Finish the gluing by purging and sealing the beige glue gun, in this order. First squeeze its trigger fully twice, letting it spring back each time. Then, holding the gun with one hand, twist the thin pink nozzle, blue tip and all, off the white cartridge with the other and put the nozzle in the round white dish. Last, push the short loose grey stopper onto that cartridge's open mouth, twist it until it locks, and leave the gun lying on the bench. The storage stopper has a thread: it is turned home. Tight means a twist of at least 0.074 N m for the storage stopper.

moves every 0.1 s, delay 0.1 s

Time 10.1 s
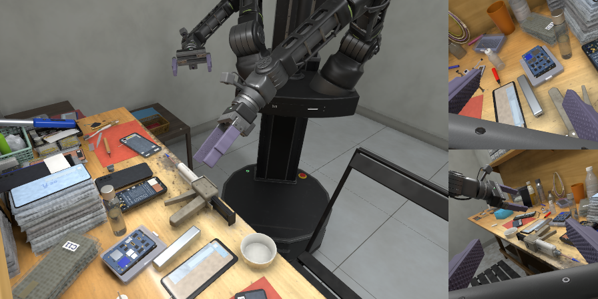C535 R476586492509507401401510491110e533533589 L488600379439556443471551581110e595519451

L476526511513489511500e494540479
L482524508513489510500e495538483
L488522505513489508500e497535486
L492520504513489507500e498531489
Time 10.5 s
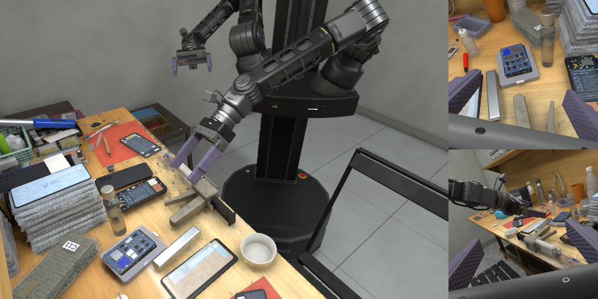C535 R476586492509507401401510491110e533533589 L476614384440558445449525582110e591540441

L496518503512490507500e498526492
L498515501510491505500e500524494
L500512500508493504500e500519495
L501510500507494503500e500514497
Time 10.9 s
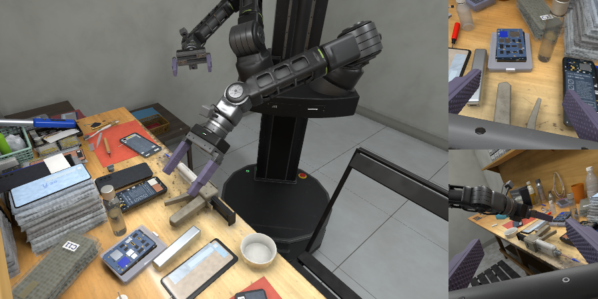C535 R476586492509507401401510491110e533533589 L474621385443563447436507576110e591551438

L502507500505495502500e500511498
Le500506499
L501500500501499501500
hold
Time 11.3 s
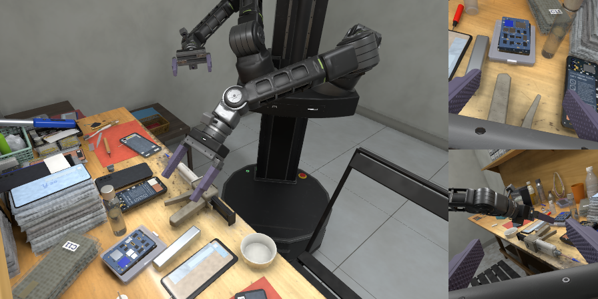C535 R476586492509507401401510491110e533533589 L474624385445564447431500573110e591554437

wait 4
L501499501
hold
hold
L499503497500500500483
L496509494
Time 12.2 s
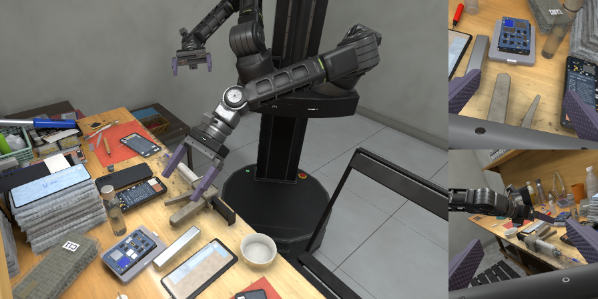C535 R476586492509507401401510491110e533533589 L474624385445564447431500572110e591554437

L492516490
L489521487499500500500
L489523487499499500500
L490522489
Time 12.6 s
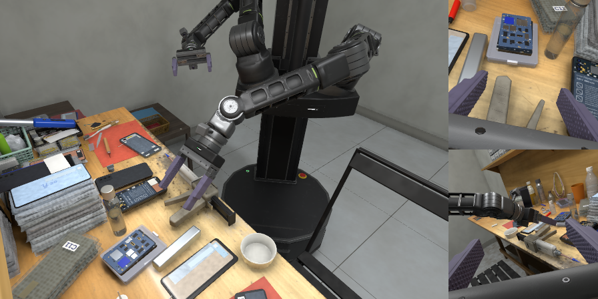C535 R476586492509507401401510491110e533533589 L471631381445564447431500572093e585560439

L494519492
L496516495
L498511497
L499507499500500500460
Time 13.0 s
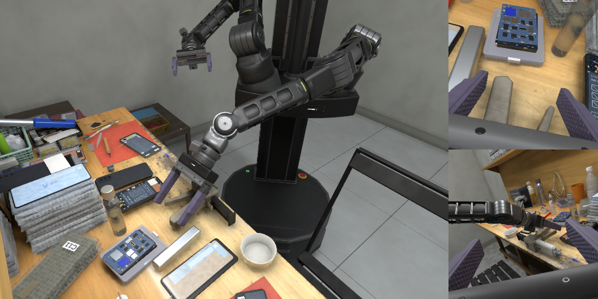C535 R476586492509507401401510491110e533533589 L467640377445565447430500572093e578570443

L500503499500500500460
L501500499500499501460
hold
L502499499499499500460
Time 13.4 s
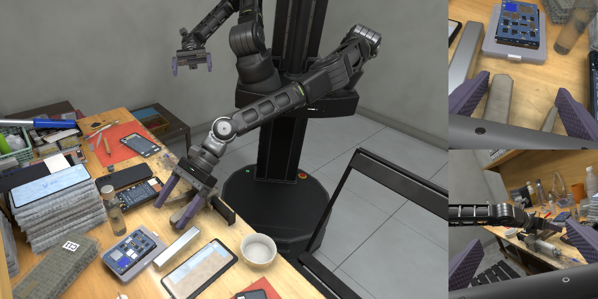C535 R476586492509507401401510491110e533533589 L467642376445564446430500571080e578571444

L502499498499498500490
L503499497500497500490
L503499497500497500490
L504499496500497500490
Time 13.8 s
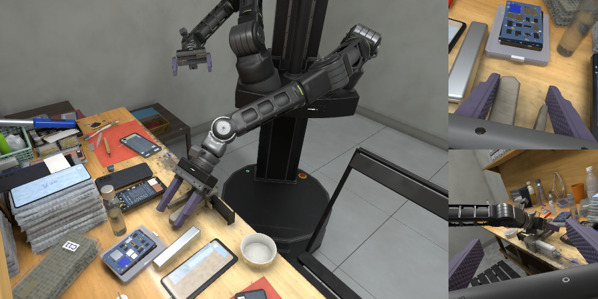C535 R476586492509507401401510491110e533533589 L467642375447564444428500569066e577571444

L504499496500497500490
L503499497500497500490
L503499498500497500490
L503499498500497500490
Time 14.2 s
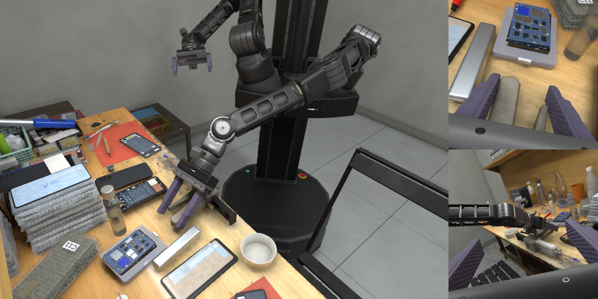C535 R476586492509507401401510491110e533533589 L469642374450564442425500566062e576571445

L503499498500497500490
L502499499500498500490
L502499499500499500490
L501499499500500500490
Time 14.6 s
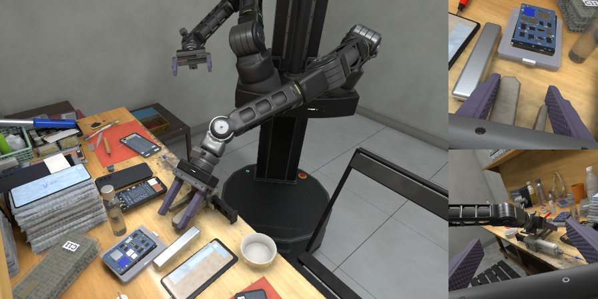C535 R476586492509507401401510491110e533533589 L469642373452564441423500563061e576571445

L501499500500500500490
L501499501500500500490
L501499500500500500490
L501499500499500500490
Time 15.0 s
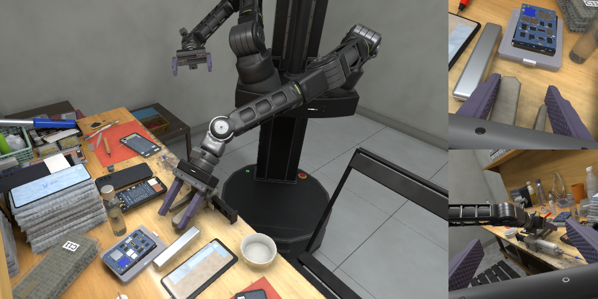C535 R476586492509507401401510491110e533533589 L469642373452564441422500563061e576571445

hold
L501499500500500500500
L501500500500500500490
L501499500500500500490
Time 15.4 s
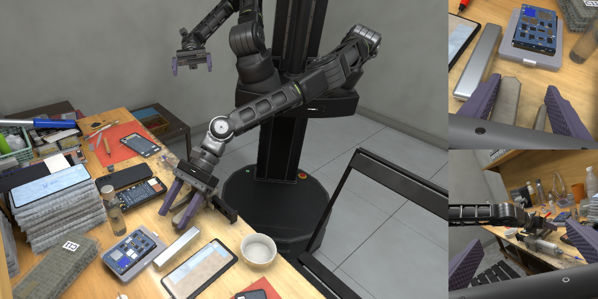C535 R476586492509507401401510491110e533533589 L470642373452564440422500563060e576571446

L501499501500500500490
hold
hold
hold
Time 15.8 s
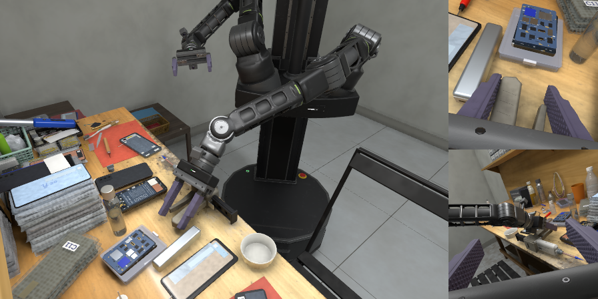C535 R476586492509507401401510491110e533533589 L470642373452564440422500563059e576571445

hold
hold
hold
hold
